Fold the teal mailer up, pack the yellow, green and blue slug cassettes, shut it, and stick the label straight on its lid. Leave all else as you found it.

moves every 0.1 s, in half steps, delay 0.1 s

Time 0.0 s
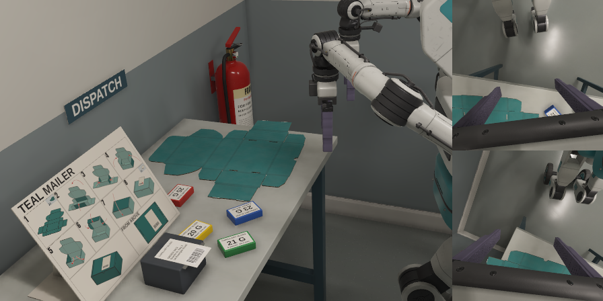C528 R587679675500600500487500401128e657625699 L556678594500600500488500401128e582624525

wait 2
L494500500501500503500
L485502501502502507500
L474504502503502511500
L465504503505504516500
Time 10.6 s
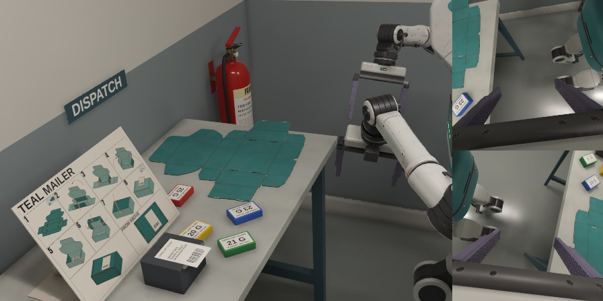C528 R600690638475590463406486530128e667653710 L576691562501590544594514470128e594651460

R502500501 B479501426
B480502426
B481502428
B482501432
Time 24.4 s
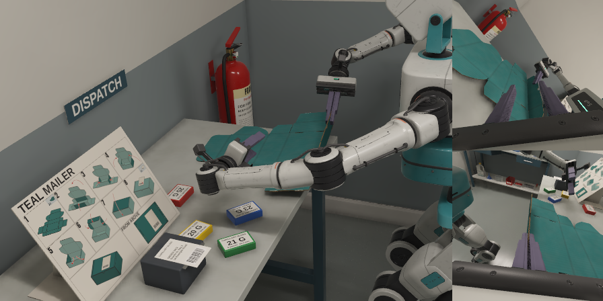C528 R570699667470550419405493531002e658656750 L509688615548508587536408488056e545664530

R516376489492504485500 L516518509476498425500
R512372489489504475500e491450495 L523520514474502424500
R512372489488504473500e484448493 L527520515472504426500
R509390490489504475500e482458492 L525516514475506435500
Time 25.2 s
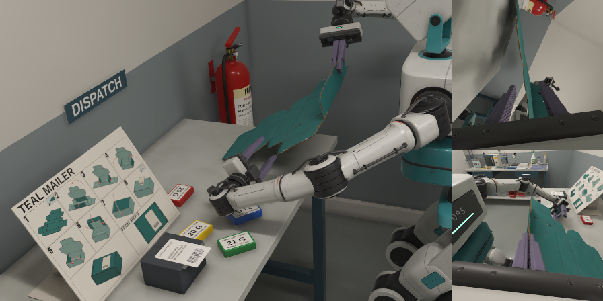C528 R575656663477550416408517535002e658639748 L516695619549490587450415519056e545670531

hold
L499500502
L507500517
L517500539
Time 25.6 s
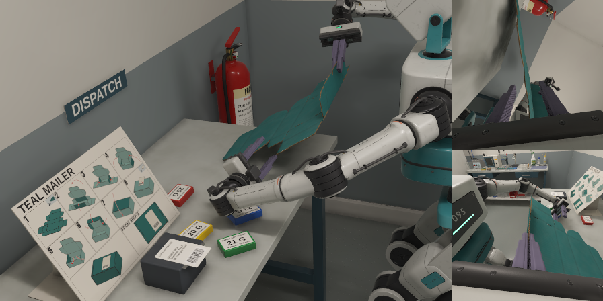C528 R575656663477549416408518535002e658639748 L516695619549491587451415519056e545670531

L522500560
L526500574e492496518
L529500579e487496525
L531500578
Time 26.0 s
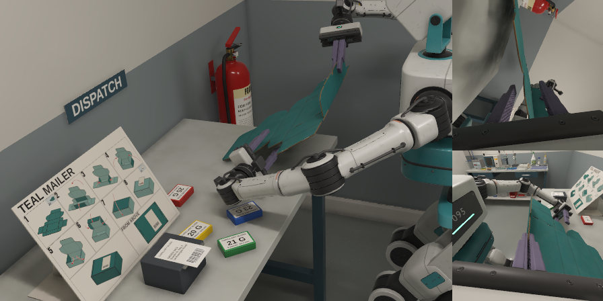C528 R575656663477549416408518535002e658639748 L522694633549491587451415519056e544670534

L527502566
L519500550
L510500528
L503500509
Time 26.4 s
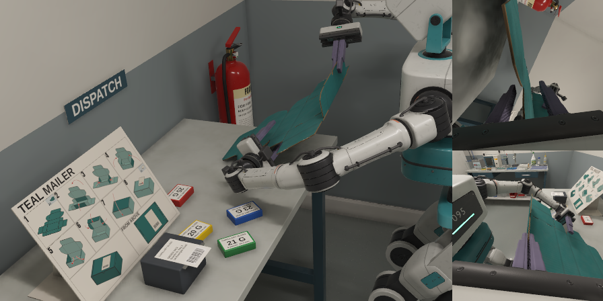C528 R575656663477549416408518535002e658639748 L527695647549491587451415519056e542671539

hold
L499500497500500500460
L500500500500500500460
L500500500500500500460
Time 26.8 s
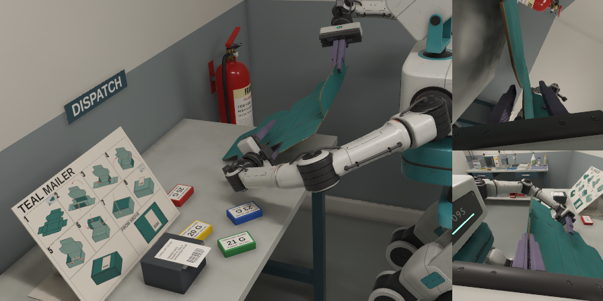C528 R575656663477549416408518535002e658639748 L527695647549491587451415519056e542671539

L500500500500500500460
L500500500500500500468
hold
hold
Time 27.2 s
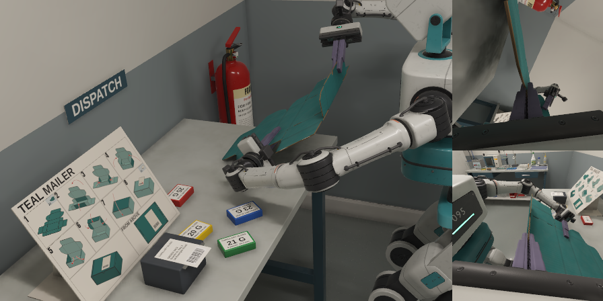C528 R575656663477549416408517535002e658639748 L527695647549491587451415519003e542671539

hold
R496506501497500495500 L493494502506500519500
R493516502497500491500 L485492506516500541500
R491534503500500500500 L476494509526500563500
R491552503504500512500 L471500512531500580500e491494529
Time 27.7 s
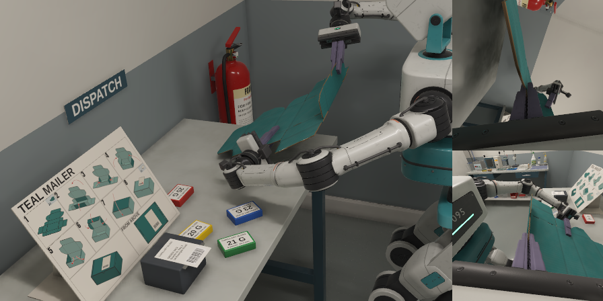C528 R574658664479549415409521535002e657639748 L525694648550493586464408514003e542671540

R487572506508502521500 L468510513533500591500
R485592508508502526500 L470522513536500596500
R480612508511502531500 L473536512537500598500
R478622510512502533500 L477544512537500598500
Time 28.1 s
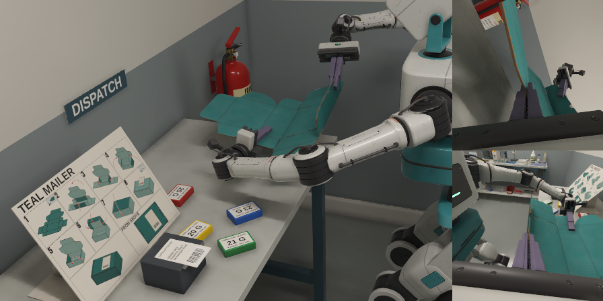C528 R572674665473550418407507535002e659646749 L518696650550505586527404490003e540671546

R478624510512502533500e513546504 L484554510537500594500
R478622510513502532500e504542501 L489558507533500586500e503516497
R481604506510502527500e500540500 L492554504528500570500e507522492
R485580506508502521500 L497546503520500555500
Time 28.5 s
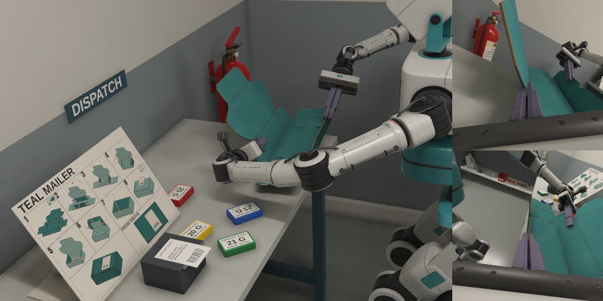C528 R567701666460549423408480535003e661656750 L514706652543515589581450469003e541675547

R490542505504500512500 L497530501512500533500
R495512503503500505500 L498514499
R498502499 L498508499
R498502499
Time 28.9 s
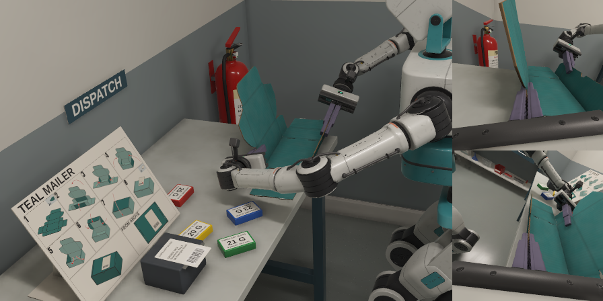C528 R565712667455548424411470534002e661661750 L513712652539517590590475465003e542679546

hold
L498508499501500503500
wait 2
R498502499500500500540
R498502499500500500540
R498502499500500500540
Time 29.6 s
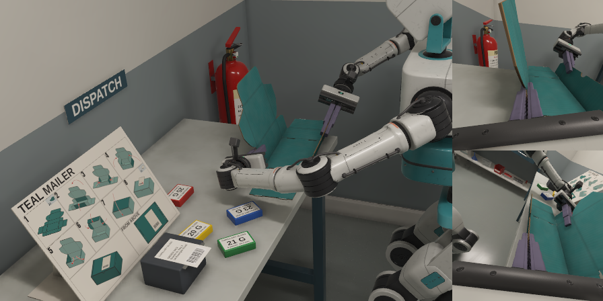C528 R565712667455547424411469534002e661662750 L513712652539517590590476465003e542679546

R498502499502500501540
R498500499500500500533
R500500500500500500500
hold
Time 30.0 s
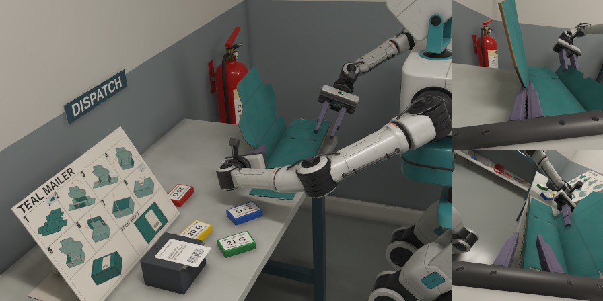C528 R565712667455547425411469534050e661662750 L513712652539517590590476465003e542679546

hold
R498502506501500498500
R503508528502502488500
R509514558504502476500
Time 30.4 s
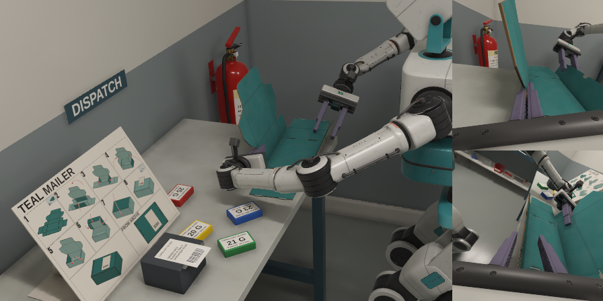C528 R565713668455549425411470534050e661662750 L513712652539517590590476465003e542679546

R511522582504502468500
R514526593504502461500
R513522582503502465500
R507514563504502474500
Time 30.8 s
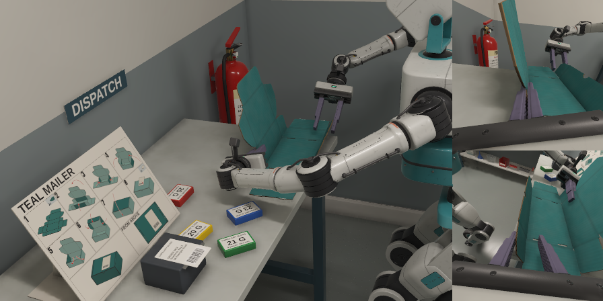C528 R568717686468560427407492535050e661659750 L513712652539517590591476465003e542679546

R489504541502502486500e477484499
R469490525e470490496
R456484513503500499500e458494495
R449482502
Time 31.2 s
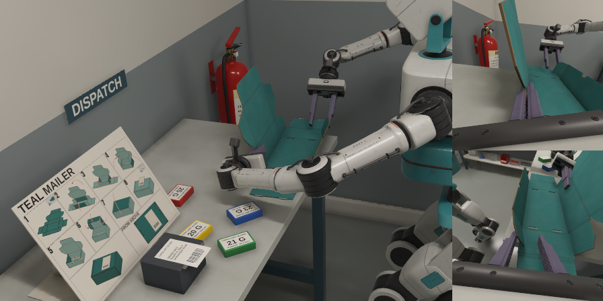C528 R564717694473564428407500536050e657657750 L513712652539516591591476466003e542679546

R446482486
R447484474
R457490463
R467496451
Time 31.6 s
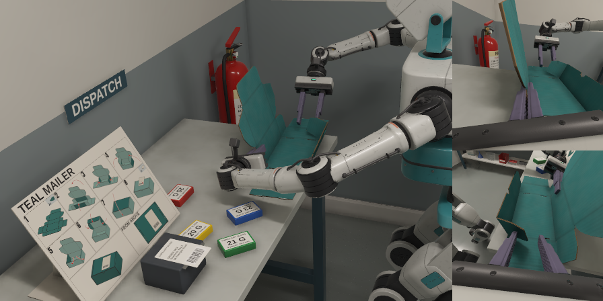C528 R553713691473565429406500535050e646656747 L513712652539516591591476465003e542679546

R480502445
R491506444
R508512444e494496498
R517516453e503496503
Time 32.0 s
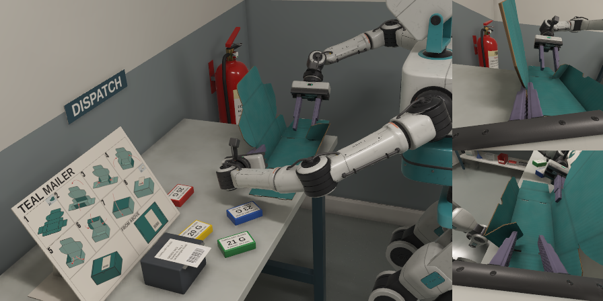C528 R550714679473565429407500536050e640656745 L513712652539516590591476465003e542679546

R512512502e511502504
R501508555498500499460e519510506
R497506594498500499460e517510506
R496506610500500500460
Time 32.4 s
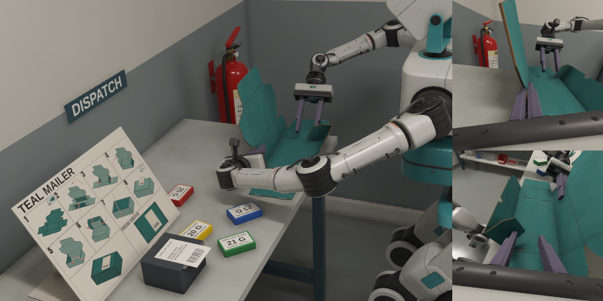C528 R552716683473564428407500536050e642656746 L513712652539517590591476465003e542679546

R492504615501500503500
R485504611503500505471
R452506594506500513500
R422508571510500522500
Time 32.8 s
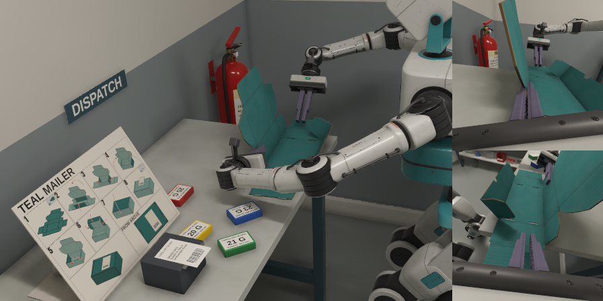C528 R549717708470564429407497536010e643659746 L513712652539517590591476465003e542679546

R415510535511500525500
R424508500510500520500
R447506468e471498484
R474500450503502505500
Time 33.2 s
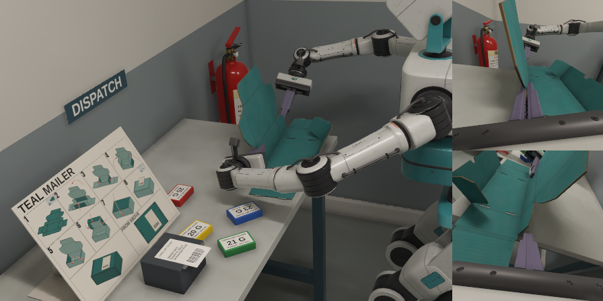C528 R532718713461563433408480534000e631663741 L513712652539517590591476465003e542679546

R508494463
R535490482
R546488481
R546488469
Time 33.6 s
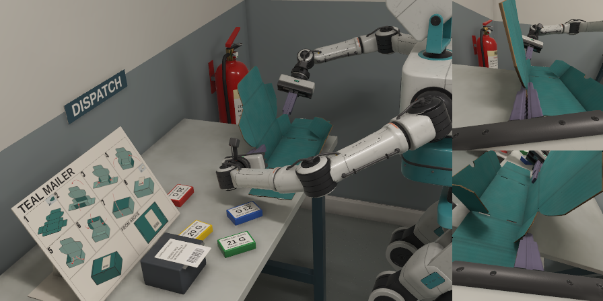C528 R536717706460563434409479535000e635661743 L513712652540516590590476464003e542679546

R538488454
R527490444
R509492440
R494496441
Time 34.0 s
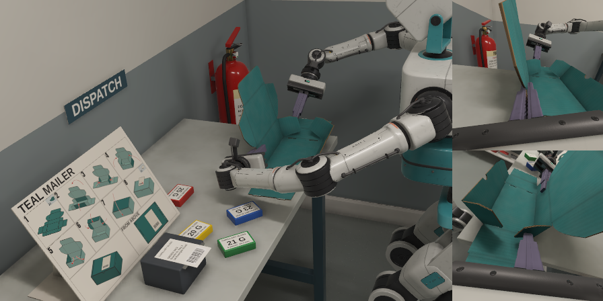C528 R543715695459563434409478535000e643658747 L513712652541516590590476464003e542679547

R482500446e471492491
R473504455e462490488
R464506463e457500484 Le504506495
R459506472
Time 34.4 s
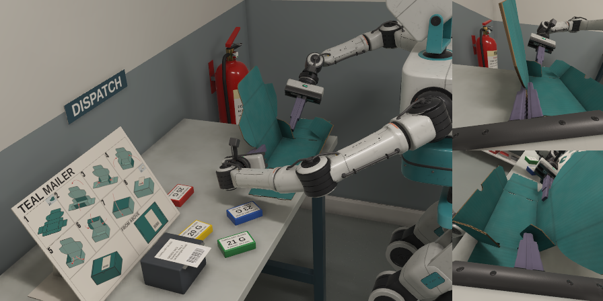C528 R538715684460563433409479535000e638657745 L513712652540517590590476464003e542679546

R473504485
hold
R497502501
hold
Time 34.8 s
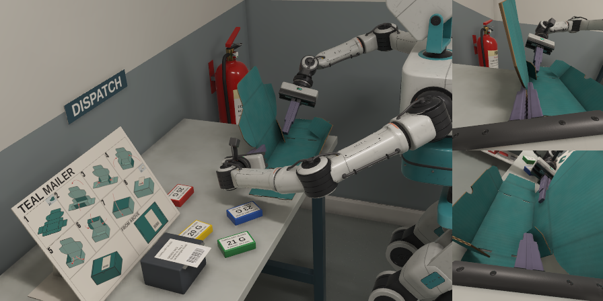C528 R534715681460563433409479535000e633658742 L513712652539517590591476465003e542679546

R503500503499500497500
R527500521496500488500
R551500544494500481500
R566498568491500476500
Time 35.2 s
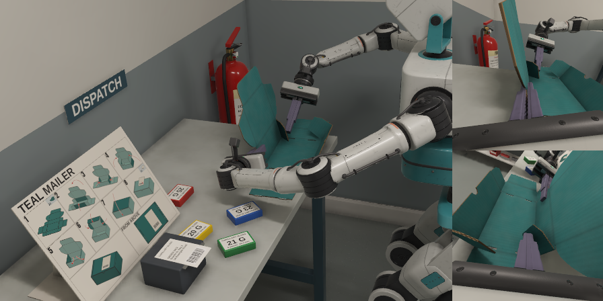C528 R538715685464564432408485535000e634658743 L513712652539517590591476465003e542679546

R570496582489500475500
R554492600493500483500e530494512
R533490612497502495500e523494507
R521494616496514501500
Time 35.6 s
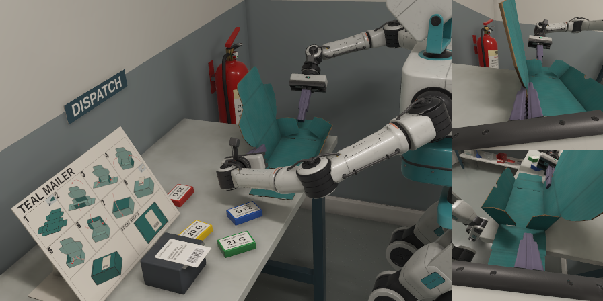C528 R551714704472564429407500536000e642657746 L513712652539517590591476465003e542679546

R521504616492528504500 L501504498
R521514616489538507500 L501480498
R518520605487538508500 L501450498
R511532563487526508500 L500428500
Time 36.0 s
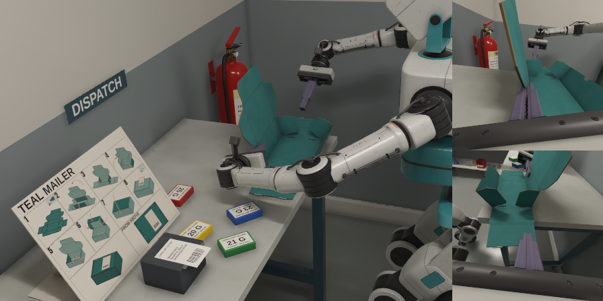C528 R555715730454558433417500556000e653660749 L513709652539517591591476465003e542678545

R499542515489512507500 L498428499
R486530466494500504500 L498448499
R473510434497492503500e482504496 L500470500
R468500418499484502500e464498495
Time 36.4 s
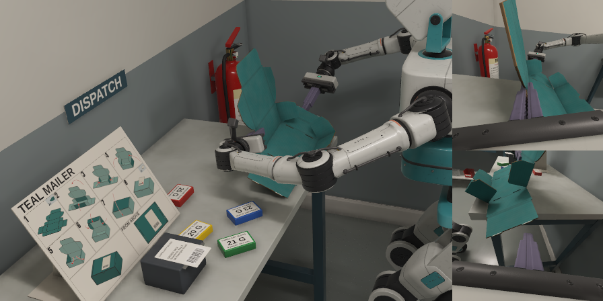C528 R554721730447551432421500562000e657665749 L513696652539517590591476465003e542672542

R467498414500478500540e451500490 L498504499
R479496411500480500540e459500491 L500536500e501508504
R493492405498482499540 L506564506
R525498411500488500540 L515570518
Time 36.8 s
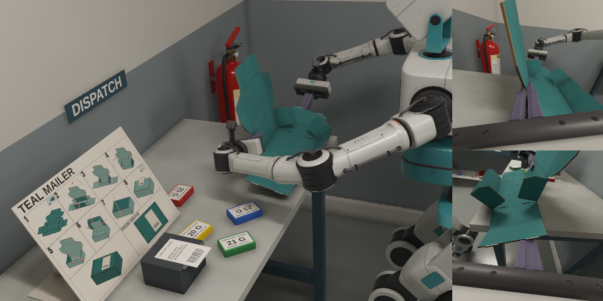C528 R549720713456550425414500551000e649665748 L511701650538521590591476467003e541671541

R552494418497494501540 L513566523
R570480441499502502535 L504548512
R574458442499506502500 L498530506
R570458433503512509500 L497520503494494511500
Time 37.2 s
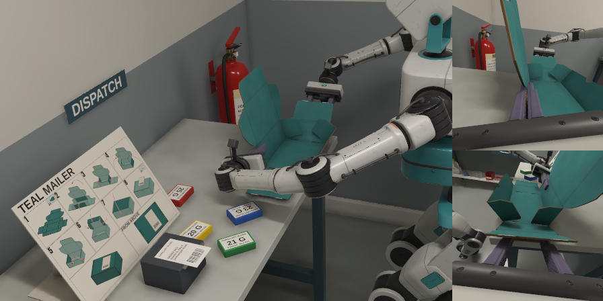C528 R561718698457551425413499549062e659663749 L514711652542512590589475462003e542680547

R560470421508516520500 L501516498494494519500
R532480426509518524500 L503514497496494526500
R507488441508518521500 L503516497499494529500
R491496457504518514500 L503516497499494529500
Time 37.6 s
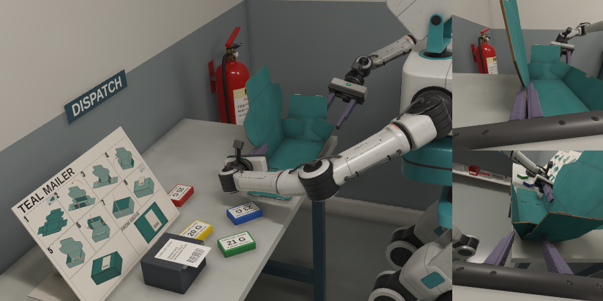C528 R571711684440548435422484560062e679659749 L515711652540512591591486462003e543680545

R482500471499514508500e484488505 L501516498497494528500
R469502492e465492505 L498516499495494522500
R453502510e456500507
R451500515499500497500e461508504
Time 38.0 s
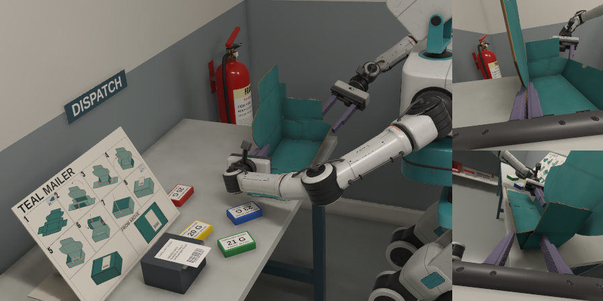C528 R566711680432544441428479566062e677658749 L516711651536513592593500463003e544681541

R460496514e468506502
R476498509
hold
hold
